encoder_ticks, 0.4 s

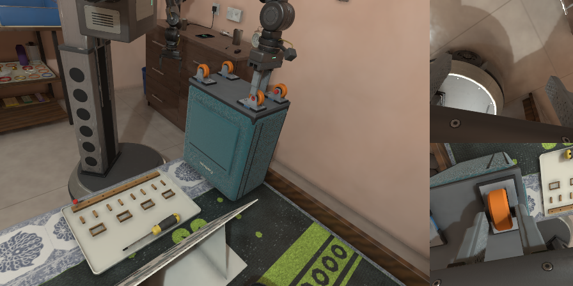R joints 116 30 -128 87 -69 23 7, 584 -317 942, 0 -2 -100, -68 -73 2, 33. L joints 54 96 -122 122 -25 -26 11, 130 525 673, 0 -1 -100, 100 4 0, 110. Torso joints 674. Base. Camera 462 -1063 1217, 2 83 -55, 99 7 15
3369,2391,596,3040,1268,2307,2123,33,2666,3141,655,3440,1766,1753,2169,110,674,0,0,2048

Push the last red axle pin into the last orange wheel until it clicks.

3408,2398,622,3067,1217,2353,2173,30,2666,3141,655,3442,1765,1752,2169,110,674,0,0,2048
